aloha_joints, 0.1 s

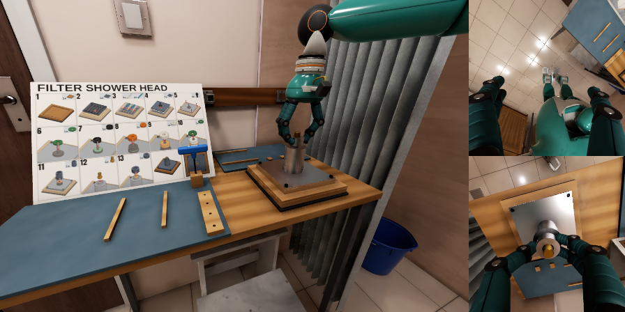R joints -25 89 36 115 92 -87 -29, 297 -501 133, 1 2 -100, 69 72 2, 26, tips 0 -22 145, 12 21 147, -12 22 147. L joints 122 79 -67 115 -53 101 -16, 342 184 389, 0 -7 -100, 4 -100 7, 126, tips 0 75 145, 12 -74 147, -12 -74 147. Torso joints 464. Base. Head -52 22. Camera 165 -73 250, 58 -73 -37, -78 -62 0
[2.137, 1.371, -1.168, 2.015, -0.917, 1.765, -0.287, 1.00, 0.000, 0.075, 0.145, 0.012, -0.074, 0.147, -0.012, -0.074, 0.147, -0.439, 1.546, 0.629, 2.006, 1.608, -1.525, -0.506, 0.20, 0.000, -0.022, 0.145, 0.012, 0.021, 0.147, -0.012, 0.022, 0.147, 0.464, 0.000, 0.000, 0.000, -0.900, 0.383]

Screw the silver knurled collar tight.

[2.137, 1.370, -1.169, 2.014, -0.917, 1.765, -0.287, 1.00, 0.000, 0.075, 0.145, 0.012, -0.074, 0.147, -0.012, -0.074, 0.147, -0.436, 1.542, 0.629, 2.008, 1.604, -1.527, -0.016, 0.09, 0.000, 0.000, 0.136, 0.012, 0.003, 0.141, -0.012, 0.004, 0.141, 0.464, 0.000, 0.000, 0.000, -0.899, 0.383]
